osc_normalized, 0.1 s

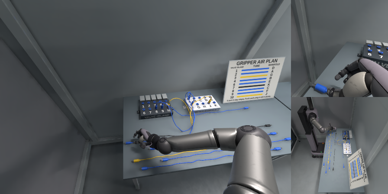R 421 18 50, 0 71 -71, 100 0 0, 11, tips 13 23 104, 13 56 106, 5 37 62, -8 34 55. Base. Camera 131 -10 677, 69 -7 -72, -11 -99 0

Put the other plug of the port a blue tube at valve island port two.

[0.004, 0.047, -0.017, 0.000, 0.000, 0.000, 0.72, 0.000, 0.000, 0.000, 0.000, 0.000, 0.000, 0.000, 0.000, 0.000, 0.000, 0.000, 0.000, 0.000, 0.000, 0.000]
